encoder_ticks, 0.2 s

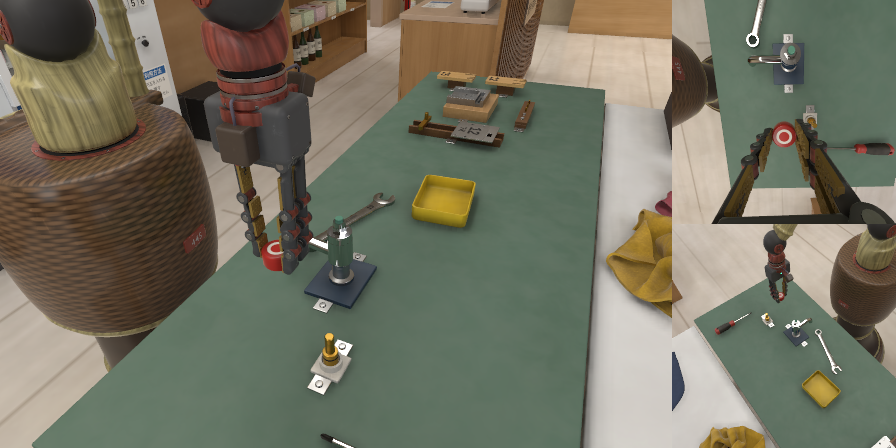R joints 20 6 30 107 1 37 74, 473 -162 982, 0 1 -100, 100 -9 0, 35. Torso joints 256. Camera 695 -523 1302, -31 76 -58, 94 35 -4
2280,2114,2389,3270,2055,2467,2894,35,256

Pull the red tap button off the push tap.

2311,2145,2408,3257,2042,2426,2975,24,256
